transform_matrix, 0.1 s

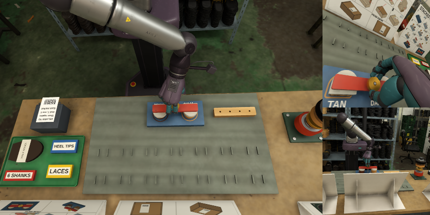R 440 153 965, 0 0 -100, 92 -39 0, 26, tips 12 26 124, 27 66 125, 6 69 125, -10 43 56, -22 42 51. Base. Camera 735 142 1634, -39 -6 -92, 0 100 -7
matrix: 0.395 0.919 -0.002 0.440 0.919 -0.395 0.000 0.153 -0.001 -0.002 -1.000 0.965; gripper: 0.026; thumb: 0.012 0.026 0.124; index: 0.027 0.066 0.125; middle: 0.006 0.069 0.125; ring: -0.010 0.043 0.056; little: -0.022 0.042 0.051
base: 0.000 0.000 0.000

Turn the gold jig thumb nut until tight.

matrix: 0.406 0.914 -0.004 0.440 0.914 -0.406 -0.002 0.152 -0.004 -0.003 -1.000 0.965; gripper: 0.013; thumb: 0.011 0.026 0.124; index: 0.027 0.065 0.125; middle: 0.006 0.069 0.126; little: -0.021 0.042 0.051
